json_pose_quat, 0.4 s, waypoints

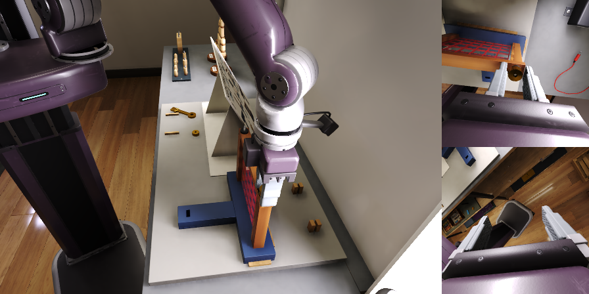R 320 -145 319, 16 40 -90, 67 -72 -21, 94. L 510 382 223, -1 0 -100, 90 -43 -1, 32. Base. Camera 749 143 602, -66 39 -64, 51 86 1
{"right": {"position": [0.320, -0.145, 0.319], "rotation": [0.167, -0.914, -0.338, -0.147], "gripper": 0.094}, "left": {"position": [0.510, 0.382, 0.223], "rotation": [0.002, -0.846, -0.533, 0.004], "gripper": 0.032}, "base": [0.000, 0.000, 0.000]}

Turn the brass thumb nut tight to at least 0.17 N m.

{"right": {"rotation": [0.167, -0.914, -0.338, -0.148]}, "left": {"position": [0.510, 0.383, 0.225], "rotation": [0.002, -0.502, -0.865, 0.002]}}
